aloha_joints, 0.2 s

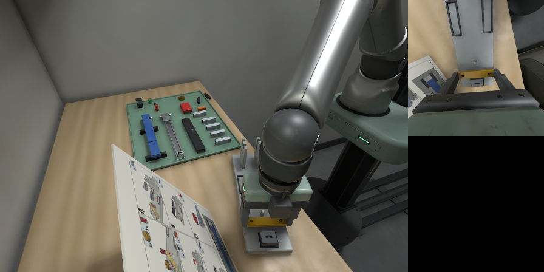R joints -13 48 18 80 -17 55 -35, 600 254 46, 0 0 -100, -94 34 0, 81. Torso joints 486. Camera 801 447 469, -26 -74 -62, -94 35 -2
[-0.229, 0.836, 0.320, 1.388, -0.289, 0.966, -0.604, 0.74, 0.486]

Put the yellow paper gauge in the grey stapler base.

[-0.229, 0.842, 0.317, 1.394, -0.291, 0.954, -0.602, 0.66, 0.486]
